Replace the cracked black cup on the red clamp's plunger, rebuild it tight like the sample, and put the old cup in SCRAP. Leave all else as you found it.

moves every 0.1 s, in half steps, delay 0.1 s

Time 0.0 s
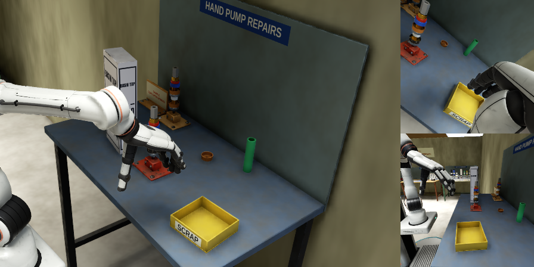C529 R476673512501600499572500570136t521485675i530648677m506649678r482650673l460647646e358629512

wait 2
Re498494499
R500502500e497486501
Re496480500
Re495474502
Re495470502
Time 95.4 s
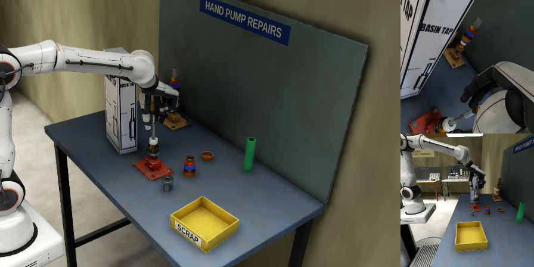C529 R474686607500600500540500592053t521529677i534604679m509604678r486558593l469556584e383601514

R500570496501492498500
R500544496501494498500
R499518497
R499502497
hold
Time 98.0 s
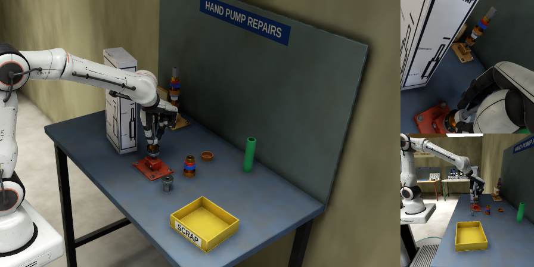C529 R474699607501600500535500594021t520544677i534585678m509587677r486557587l470557578e387602517

R501432498500492500500t503513497i499492498r500501496l500501497
R500410500500492500500m499495498r500501496l500501497
R498398499500492500500t503515496i498491497m499494498r500501496l500501497
R499394497500492500500t503516496i498490497m499493498r500501497
R499406497500492500500r499502498
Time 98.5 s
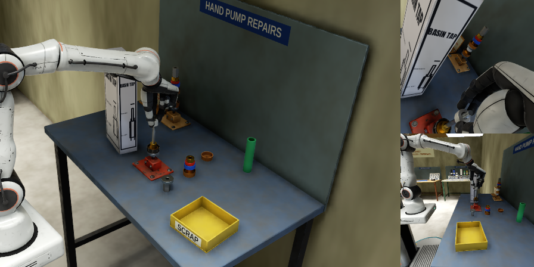C529 R474678607501600501528499596020t520544677i534585679m508586677r486559581l469559573e385601515

R496428498499492502500m500494498
R475460493499492502500i498490497r499502499
R437498484500492500500
R410528477500492500500t503514496i498491497m500496498
R408546476499490502500
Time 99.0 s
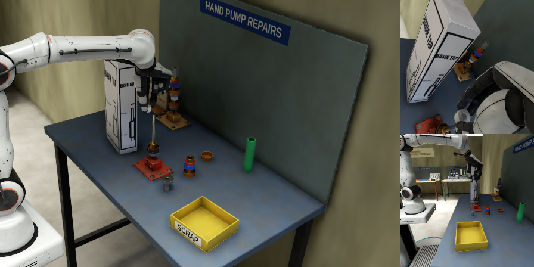C529 R465667605501600501521499598020t520544677i534585679m509586678r485561580l469559572e380601512

R423562481499490502500t503515496i498490497m500495498
R437576484499492502500t503516496
R451586487499492502500
R463592490500492500500
R471598491500492500500t503513497m500495498
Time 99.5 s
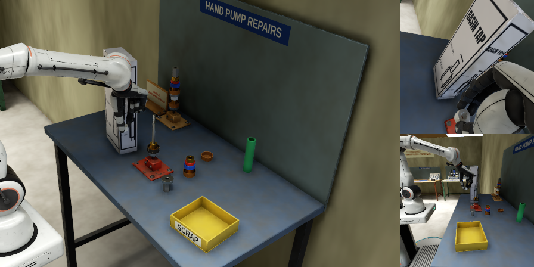C529 R447687601501600500513500599020t520544677i534585679m509586678r485561580l469559572e369601504

R476598494501492503500t503515496
R479600493501492503500t503516496i497489497m500494498
R481598494500492500500
R483594494501492498500i498489496
R489590495501492498500
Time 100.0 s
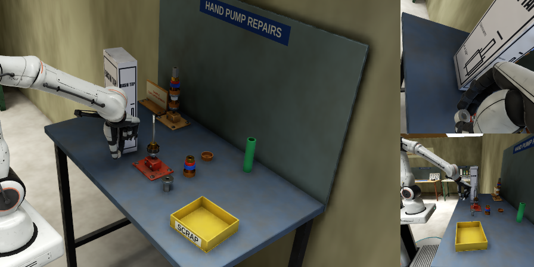C529 R441714600501600500505500600020t520544677i534585679m509586678r485561580l469559572e374600507

R495570496502494501500
R499548497502496501500
R501524498
R501508498t504514496i498491497m500496498
Rt504512497i498492497m500497498
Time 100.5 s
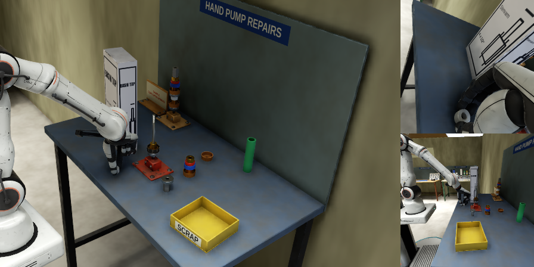C529 R440728599501600500501500600020t520544677i534584678m509586678r485561580l469559572e382601514

hold
Rm500497499
hold
hold
R500500500
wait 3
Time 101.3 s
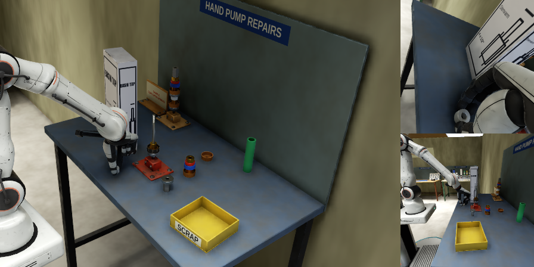C529 R440728599501600500501500600020t521543677i534584678m509586678r485561580l469559572e382601514

Rt502506499i499496499m500498500
Rt501500500i500499500m500499500
Rt500499500i500501500m500501500
Rt500499500i500502500m500502500
Rt500498500i500503500m500503500
Rt500498500i500503500m500504500
Rt500493500i500511500m500509500r500498505l501498504
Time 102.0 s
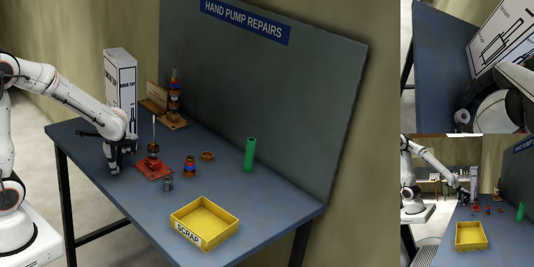C529 R440729599501600500501500600026t521541677i535587678m509589678r485561580l469559572e382601514

Rt500489500i499515500m500513500l500498504
Rt500485499i499518499m500516500r500497510l501497508
Rt500488499i499513499m500513500l500499505
Ri500508500r500500505l501500505
Rr500500503l501500502
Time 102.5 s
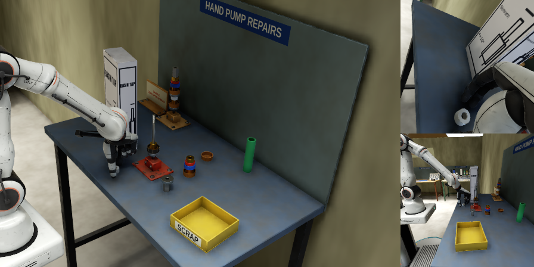C529 R440729599501600500501500600062t521525676i534608678m509608678r486557590l469556580e382601514

Rr500500503l501500502
Rl500500502
R501484498r500499502l500500502
R501456498500504500500
R504428500500508500500r500500501l501499501
R511408500499508502500
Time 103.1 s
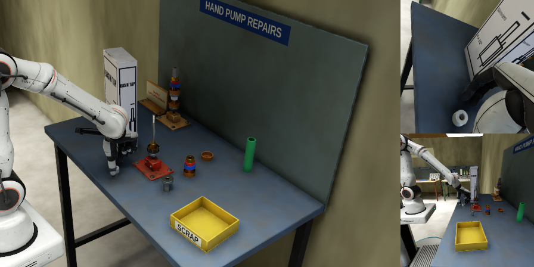C529 R441725599501600501502499600065t521523676i534610678m509609678r486557594l469556584e379601512

R518398504500508504500
R524396504499508506500
R528398506499506506500
R532398506499506506500
R539400507499508508500
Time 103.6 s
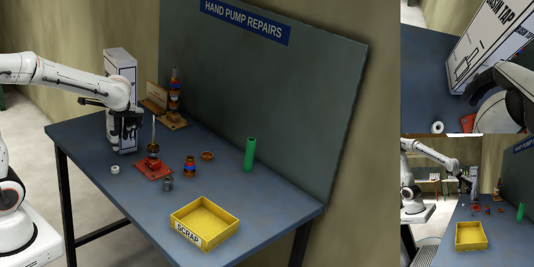C529 R445698600497600501510499600065t521523676i534610678m509609678r486557594l470555584e372600506

R549404509500508509500
R559414511501508512500
R569420514502508514500
R578430516501508516500
R583442516501508516500
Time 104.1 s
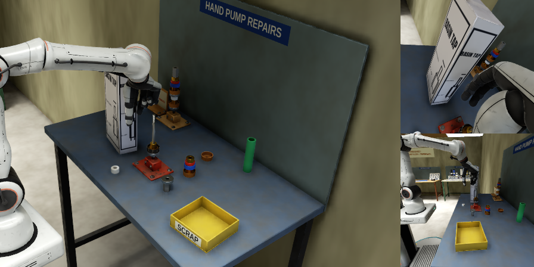C529 R458673603488599503517499598065t521523676i534610678m509609678r486557594l470555584e379601511

R575470514502508514500
R554506511504508511500
R532544506504508506500
R513578501502508501500
R501598498501508498500
